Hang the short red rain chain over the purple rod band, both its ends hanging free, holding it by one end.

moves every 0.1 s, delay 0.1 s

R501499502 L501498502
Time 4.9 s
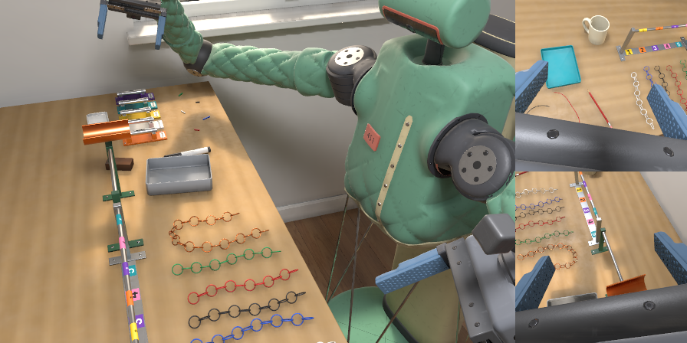C535 R435603515495558418404476488110e460665641 L534606330422562509512501599110e656670327

Re501495502
Re506488512
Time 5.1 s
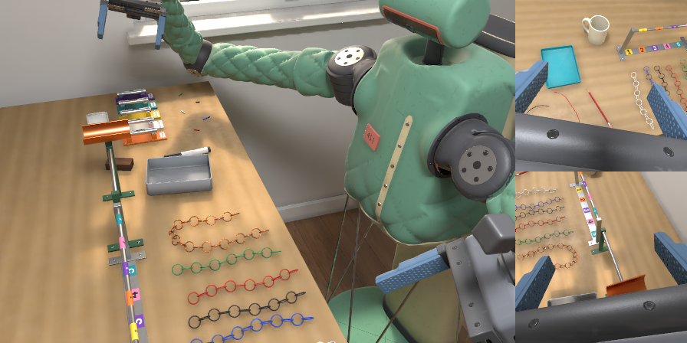C535 R435604515495558419404476488110e460665641 L534606330422562509512501599110e656670327

Re509480516
Re509480515
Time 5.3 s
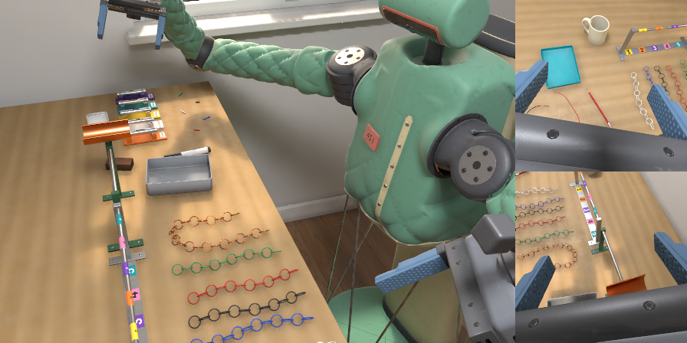C535 R435604515495558419404476488110e463659646 L534606330422562509512501599110e656670327

Re509480514
Re508484512
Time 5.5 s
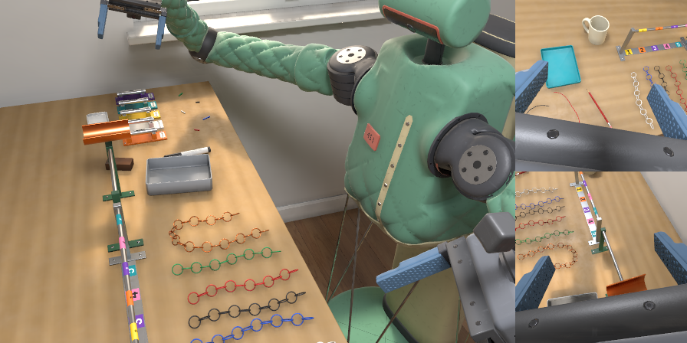C535 R435604515495558419404476488110e465654650 L535606330422562509512501599110e656670327

Re508483511 L500499501
Re507483509
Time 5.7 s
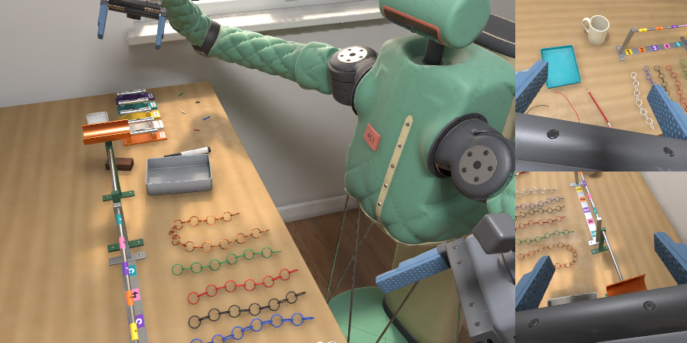C535 R435604515495558419404476488110e468650653 L534606330422562509512501599110e656670327

Re506485508
R501499501e506485507 Le500496499
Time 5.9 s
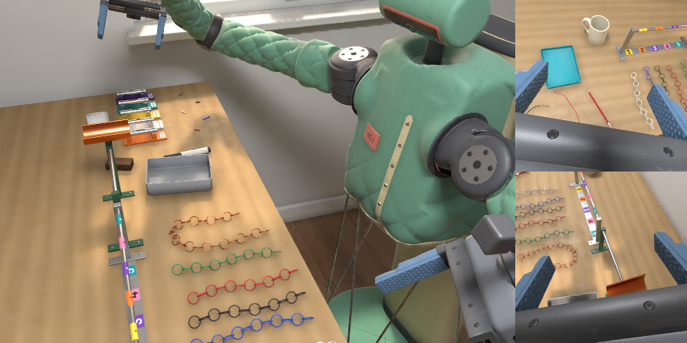C535 R435604515495558419404476488110e470647656 L534607330422562509512501599110e656670327

Re506485506
Re506486506
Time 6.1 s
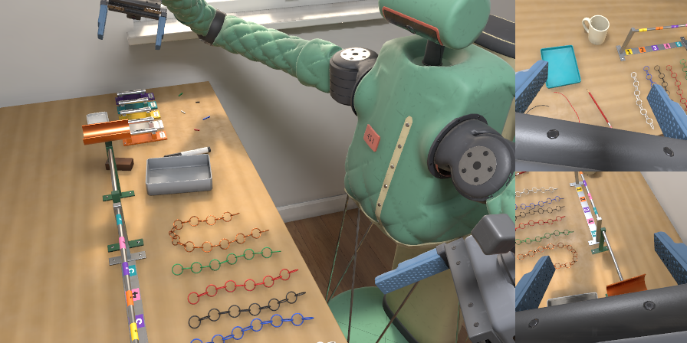C535 R435604515495558419404476488110e471643658 L534606330422562509512501599110e656670327

Re506486506
Re505486504
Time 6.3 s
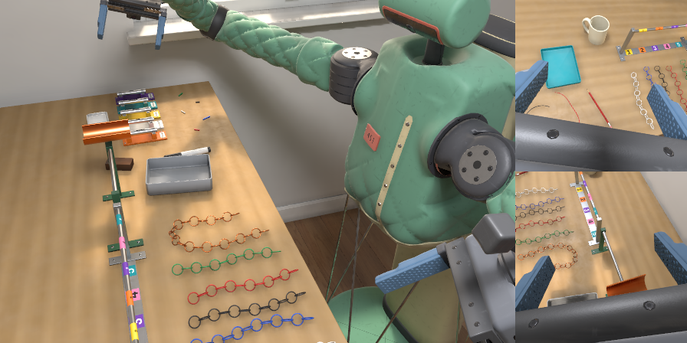C535 R435604515495558419404476488110e473640660 L534607330422562509512501599110e656670327

Re504488503
Re504490503
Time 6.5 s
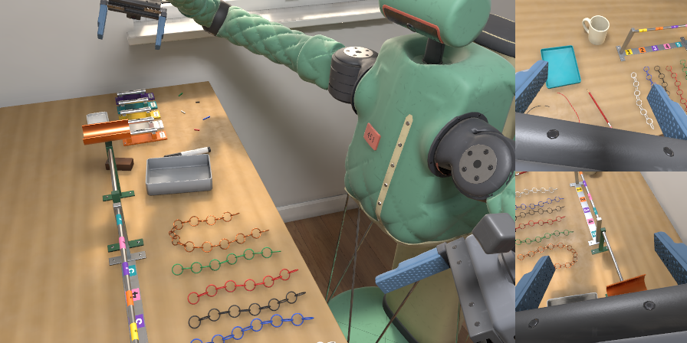C535 R435604515495558419404476488110e475637661 L534606330422562509512501599110e656670327

hold
hold
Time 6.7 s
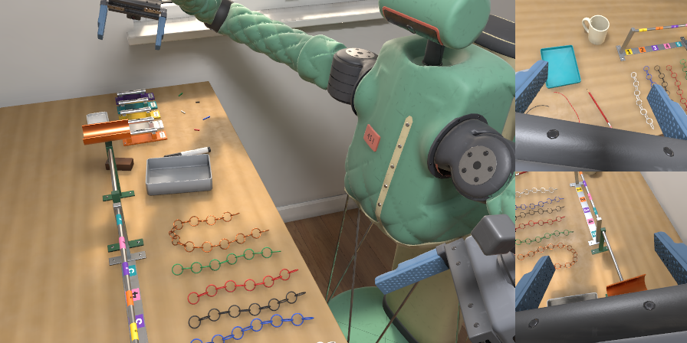C535 R435603515495558419404476488110e476636662 L534606330422562509512501599110e656670327

hold
hold
R504499499500501500500
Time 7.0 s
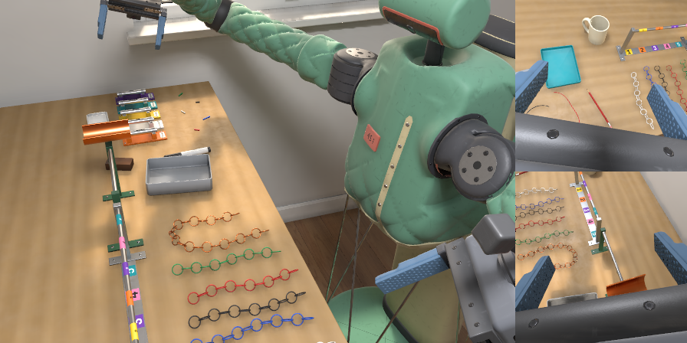C535 R435604515495558419404476488110e476636662 L534606330422562509512501599110e656670327

R508500495501503499500
R514502489502506498500
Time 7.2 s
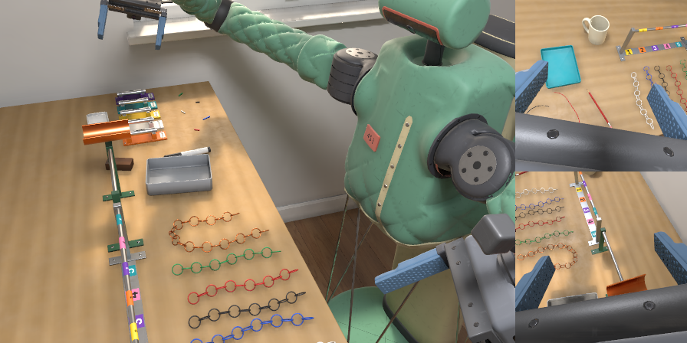C535 R436604514494558419403476490110e475635661 L534606330422562509512501599110e656670327

R521503483503509496493
R529504477504512495500
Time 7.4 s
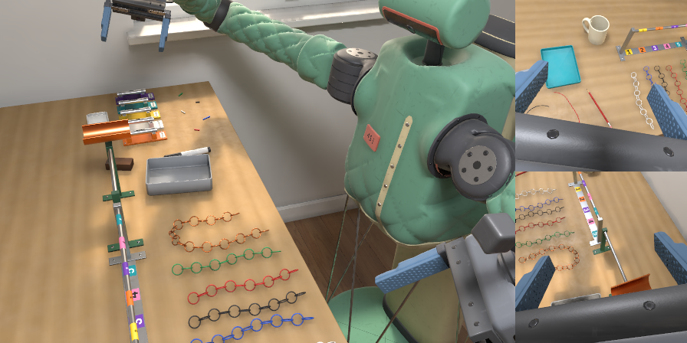C535 R439605511491560420402479494110e474634659 L534606330422562509512501599110e656670327

R533506473505514495488
R536509471505515494500e481481475
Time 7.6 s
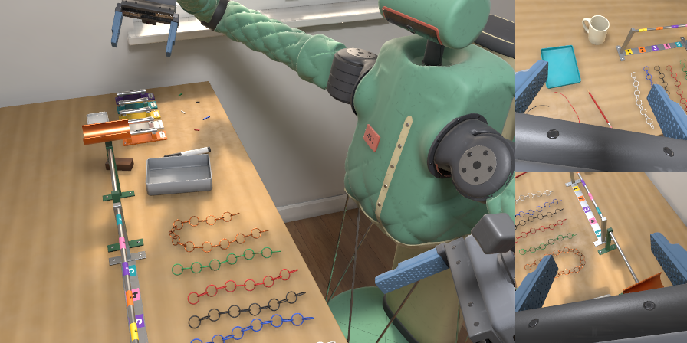C535 R446606505486563424402483504095e470631655 L534606330422562509512501599110e656670327

R537511470505516494489e479477470
R538511470505516494500
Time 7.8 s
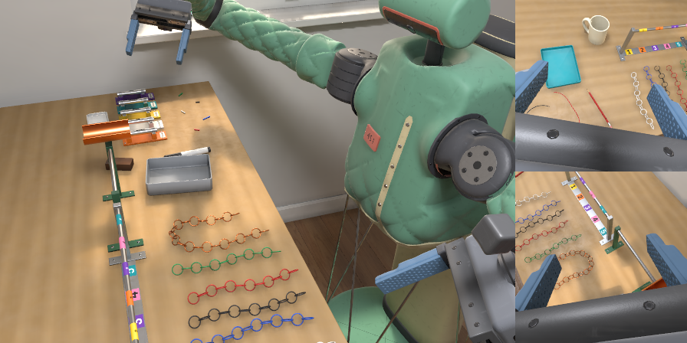C535 R454609498480567428402487515085e466626649 L534606330422562509512501599110e656670327

R537512471505515493489
R538514471505516493500
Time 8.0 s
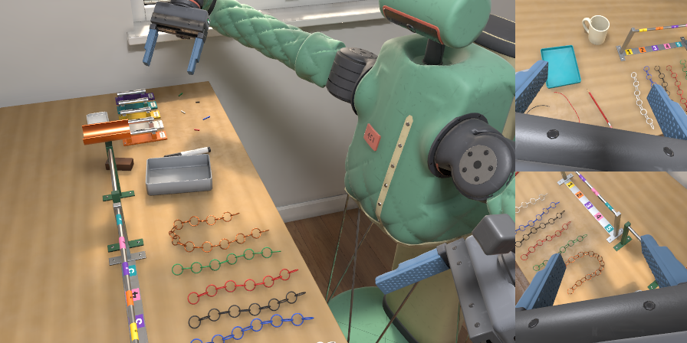C535 R462611491475570434404491526074e461620640 L534607329422562509512501599110e656670327

R537515471506516494488e477469449 L501498502
R536517472506516494500
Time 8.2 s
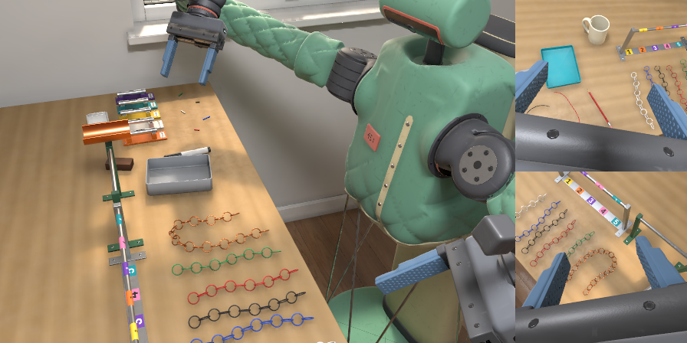C535 R470615484471574440408494538063e456613630 L534607329422562509512501599110e656670327

R537518473505516493490
R537521473505516493500
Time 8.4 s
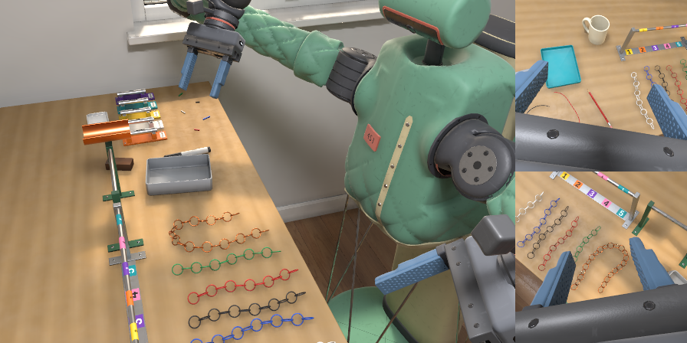C535 R476618479468578446411496546061e454610623 L534607329422562509512501599110e656670327

R536522474505516494491e486473436
R535525474505516493500e490474434
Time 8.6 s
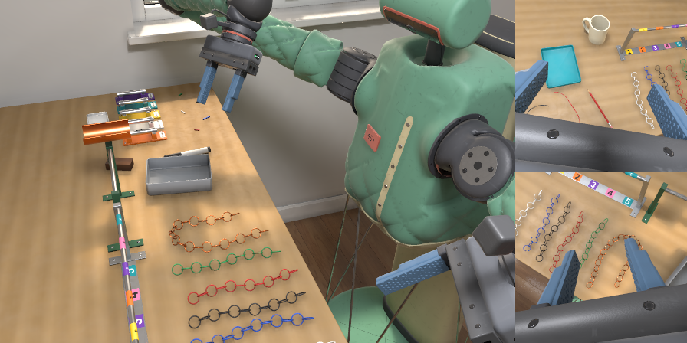C535 R486624471466582455419499559042e449600603 L534607329422562509512501599110e656669327

R534526476505516493495
R533528477506515493500
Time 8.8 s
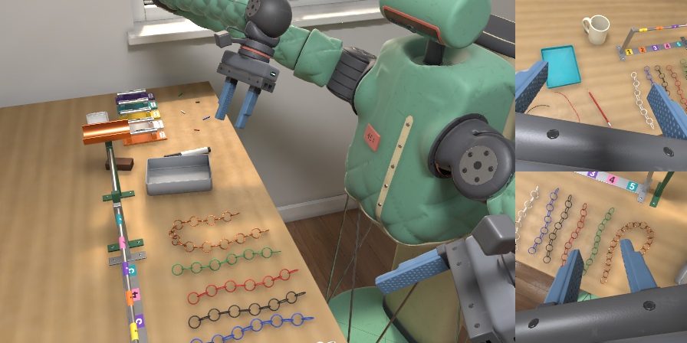C535 R494630465465586462427500569037e447595589 L534607329422562509512501599110e656669327

R532531478506515494500
R530534479504514495500
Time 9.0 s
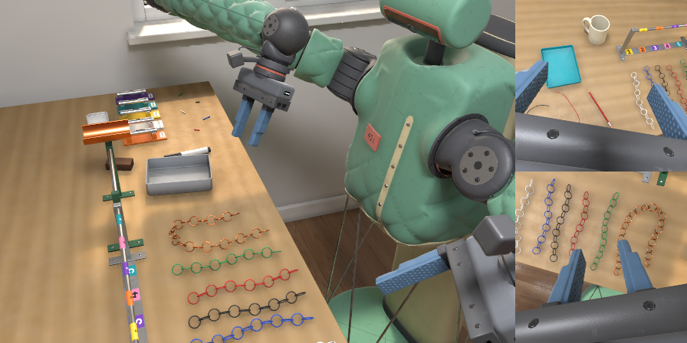C535 R501637460465589471436500577037e447592574 L535607329422562509512501599110e656669327

R529536479503511495500e499501442
R527538481e499508448
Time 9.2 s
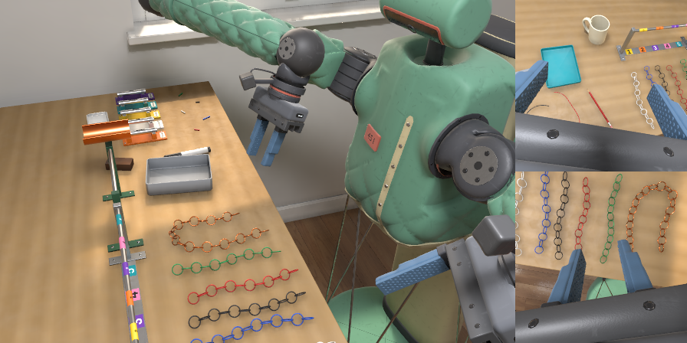C535 R507645454466591477444500583037e447591562 L534607329422562509512501599110e656669327

R525541482e499514450
R522543483500500500500e498518454
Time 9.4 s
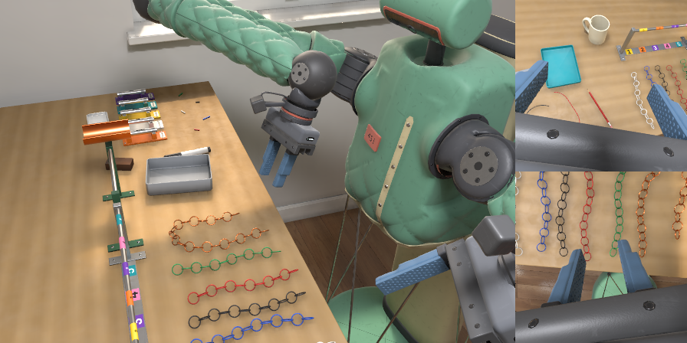C535 R512652451466592479447500585037e446592556 L535607329422562509512501599110e656669327

R520546485e499522455
R517545488e498525461
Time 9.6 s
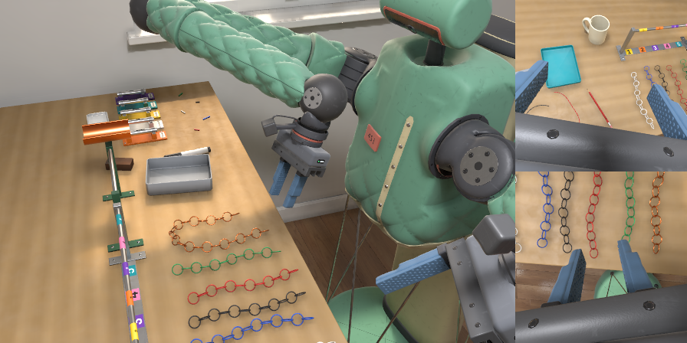C535 R517664446466592479447499585037e446598542 L535607330422562509512501599110e656669327

R514543491e498526467
R509536494e498523475
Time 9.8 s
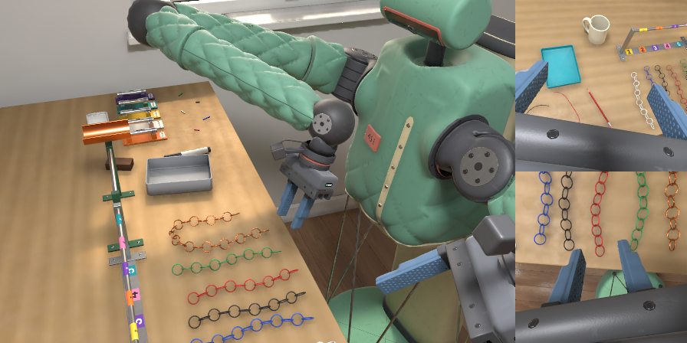C535 R521674443466592479447499585037e446602534 L534607329422562509512501599110e656669327

R506528497e498520482
R504517499e499515488
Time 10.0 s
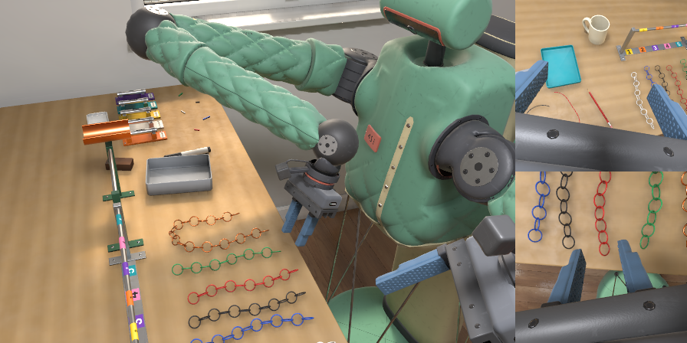C535 R522682442466592479447499585037e446606531 L534607329422562509512501599110e656669327

R503510500e499510493
R502504500
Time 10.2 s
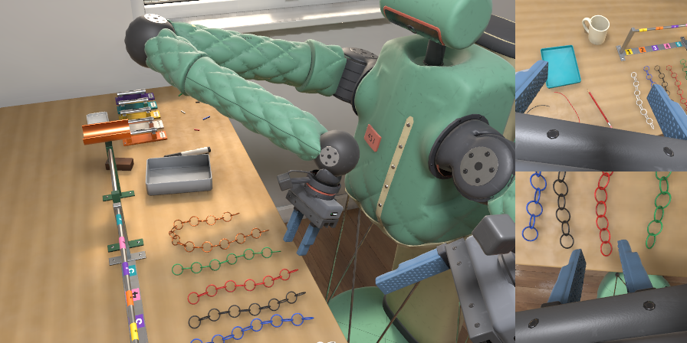C535 R523686441466592479447500585037e446608529 L534607330422562509512501599110e656669327

hold
hold
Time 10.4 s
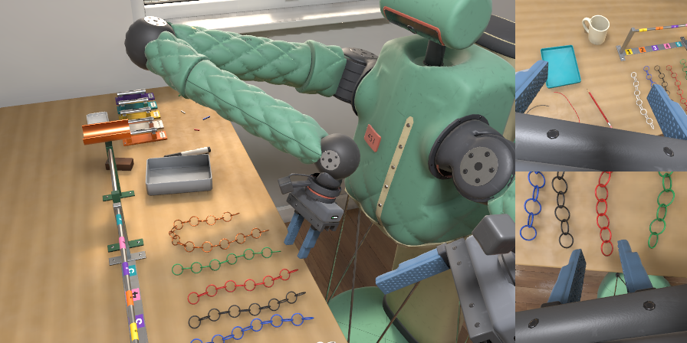C535 R523687441466592479447500585037e446608529 L535607330422562509512501599110e656669327

hold
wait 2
R500498503
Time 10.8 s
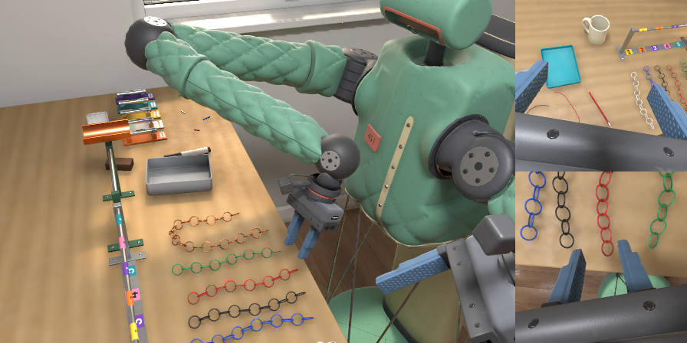C535 R523687441467592479447500585037e446608529 L534607330422562509512501599110e656669327

R500497503
hold
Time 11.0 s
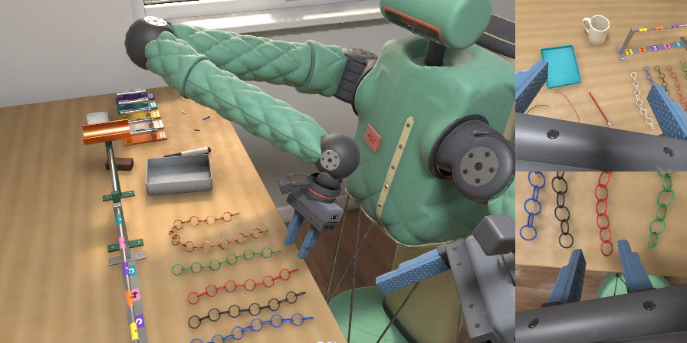C535 R523686441467592479447500585037e446608529 L534607330422562509512501599110e656669327

hold
R501499501
R501500501
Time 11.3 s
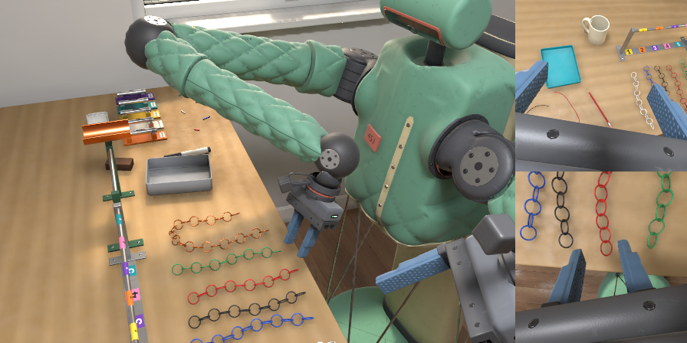C535 R523686441467592479447500585037e446608529 L534607330422562509512501599110e656669327

R501502503
R502506504
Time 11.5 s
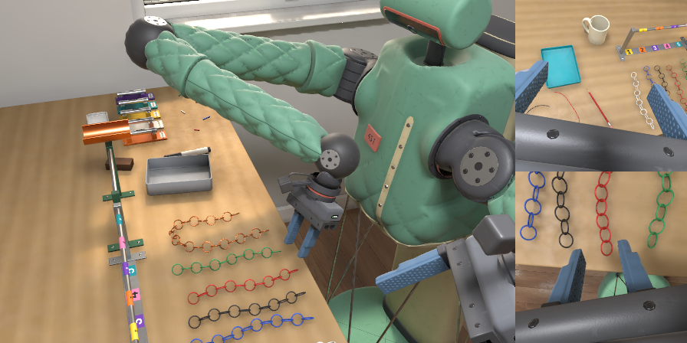C535 R523687441466592479447500585037e446608529 L534607329422562509512501599110e656669327

R502515504500499500500
R502522504500498500500
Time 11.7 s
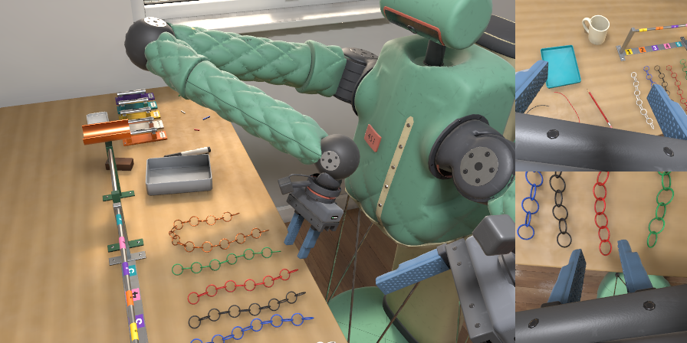C535 R523689442466592479446500584037e445611528 L535607330422562509512501599110e656669327

R501523503499498500500
R501523502499498500500e498516495
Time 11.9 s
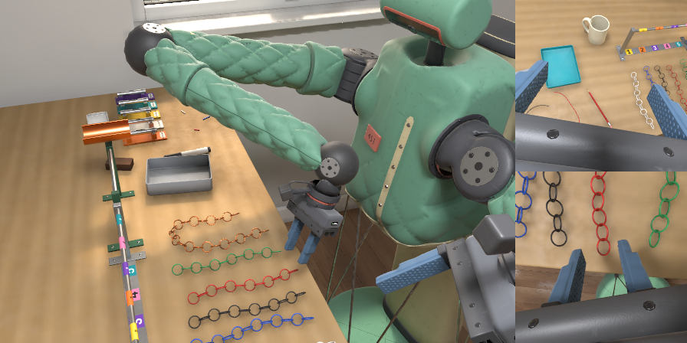C535 R524694443467592479445500583037e444615528 L534607330422562509512501599110e656669327

R501519502500499500500
R501513502
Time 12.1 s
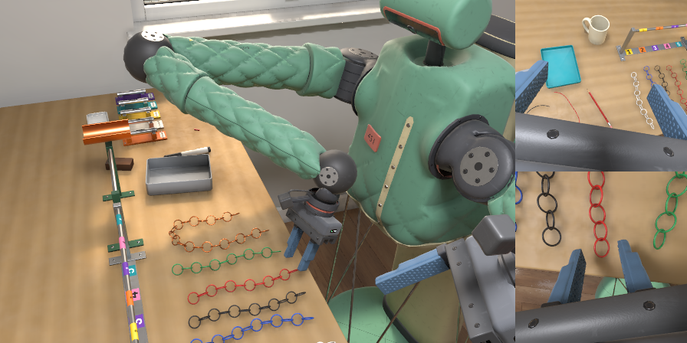C535 R524700443467592478444500583037e444617527 L534607330422562509512501599110e656669327

R500509501
R500505501
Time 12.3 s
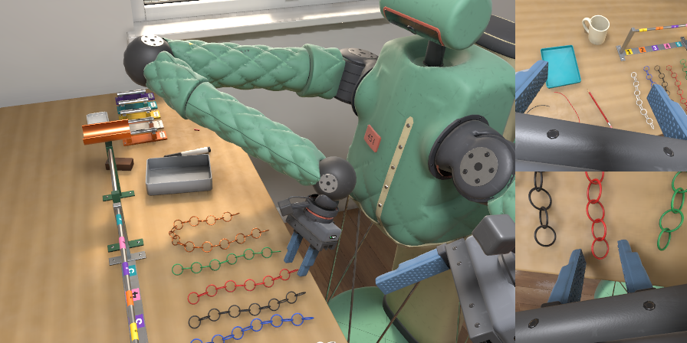C535 R524703443467592478444500583037e444619526 L535607329422562509512501599110e656669327

hold
R501499501
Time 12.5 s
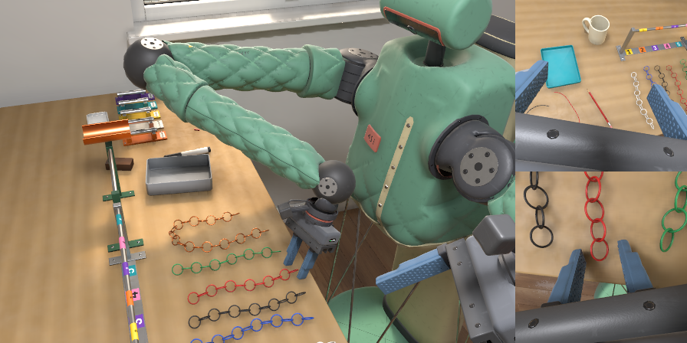C535 R524704443467592478444500583037e444619526 L534607330422562509512501599110e656669327

R501499501500500500463
hold
hold
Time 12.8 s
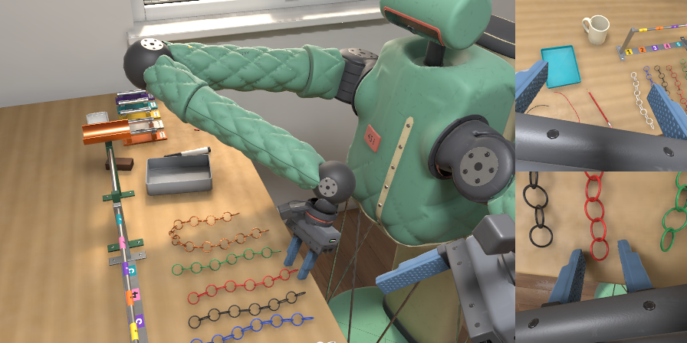C535 R524704443467592478444500583037e444620526 L535607330422562509512501599110e656669327

hold
hold
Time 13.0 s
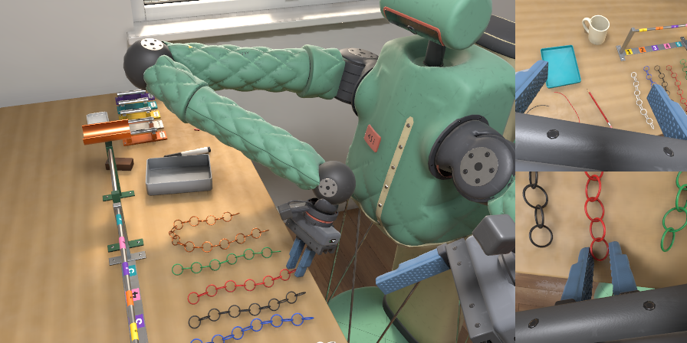C535 R524704443467592478444500583016e444620526 L534607330422562509512501599110e656669327

hold
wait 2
R499495501
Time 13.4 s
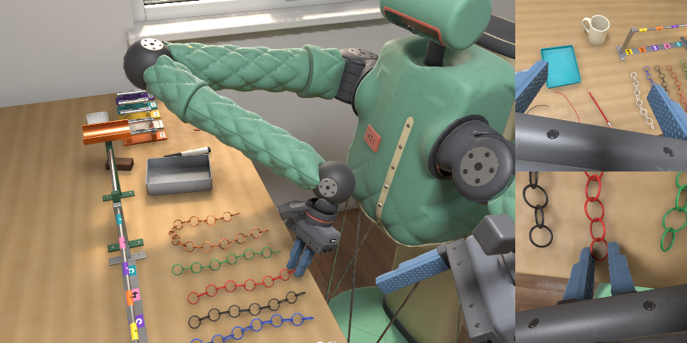C535 R524704443467592478444500583016e444620526 L534607330422562509512501599110e656669327

R497490500
R493483499
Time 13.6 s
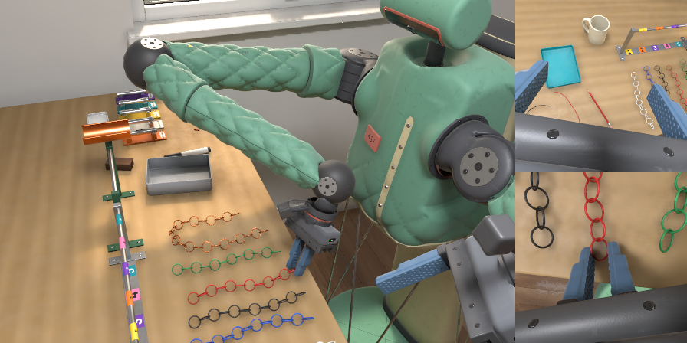C535 R523702442467592478444500583016e444618527 L534607329422562509512501599110e656669327

R490477498
R484469496499501501500e500482515
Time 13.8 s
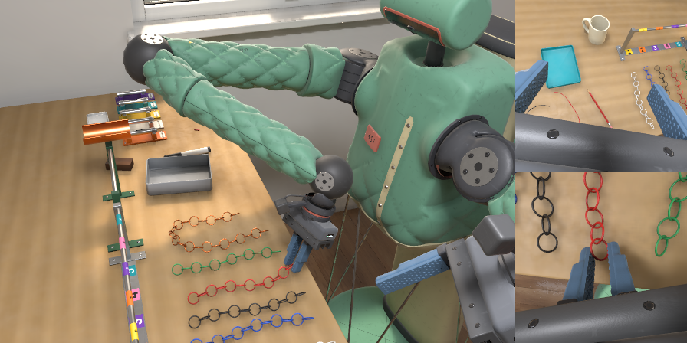C535 R521697442467592478444500583016e443616530 L534607330422562509512501599110e656669327

R479464494e501479518
R475459492500501501500e501478521
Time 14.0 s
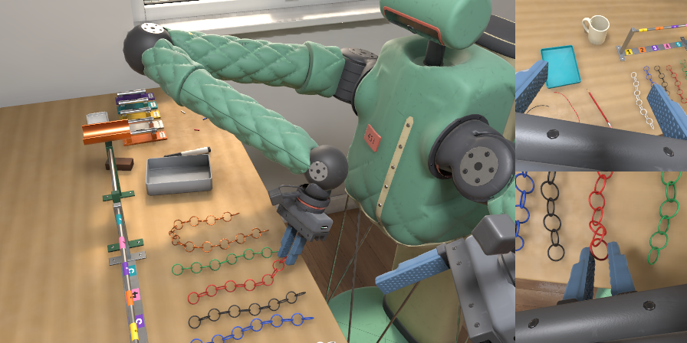C535 R516690440466592478445500583016e444610534 L535606330422562509512501599110e656669327

R472455491499502501500
R470454490
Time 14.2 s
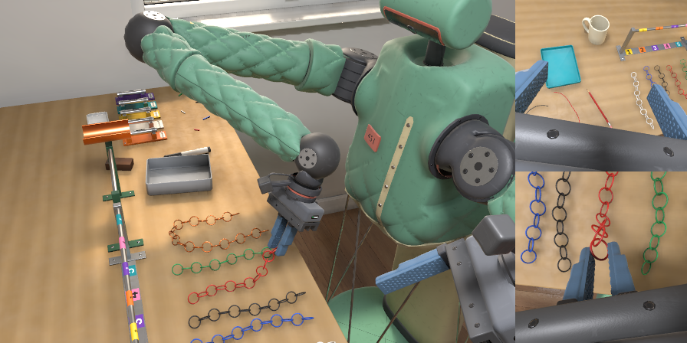C535 R510680438466591478446500584016e444605540 L535607330422562509512501599110e656669327

R471456491499501501500
R471455491499501501500e504482516
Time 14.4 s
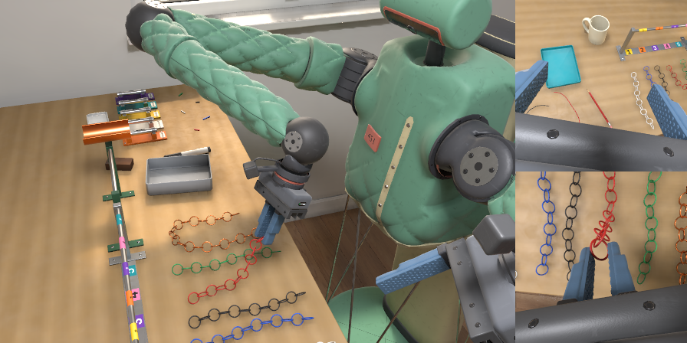C535 R503670436465591478446500584016e444602545 L534606330422562509512501599110e656669327

R471453490500502501500
R473453490500502501500
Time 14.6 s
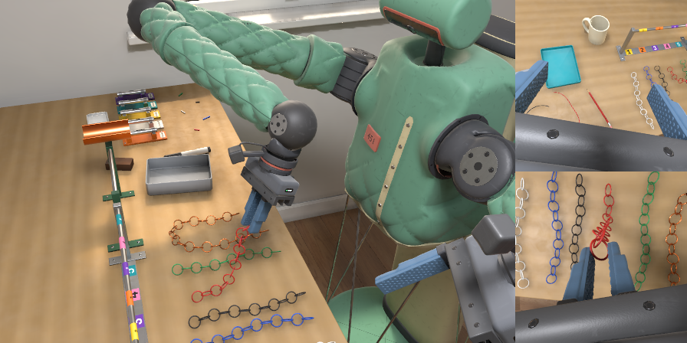C535 R496660433464591478448500585016e445597549 L534606330422562509512501599110e656669327

R476454491499501502500
R476452491499501502500
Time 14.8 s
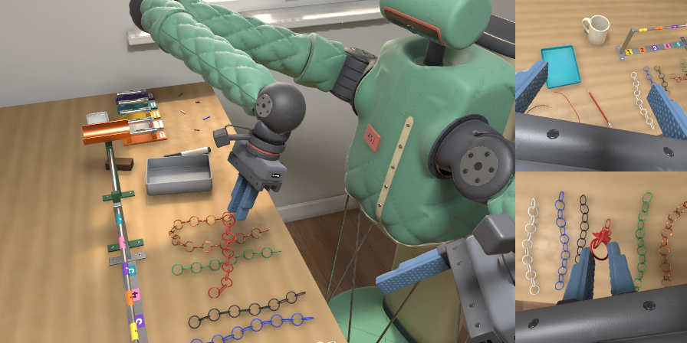C535 R491650431463590478448500586016e447593551 L534607329422562509512501599110e656669327

R477451491499502501500
R479451491e507484500
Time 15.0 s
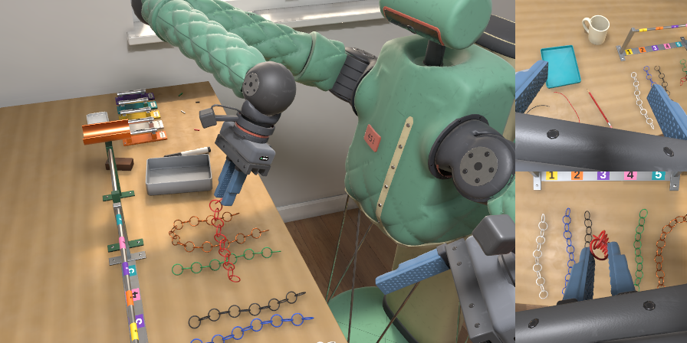C535 R486639428463590478449500586016e448590553 L534607330422562509512501599110e656669327

R480451491499501501500e509482498
R481454490
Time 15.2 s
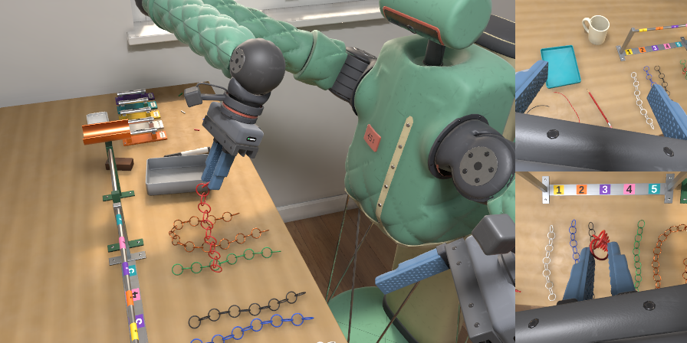C535 R481629426462590478450500587016e450585554 L534607330422562509512501599110e656669327

R482457490499501501500
R484463491499502501500
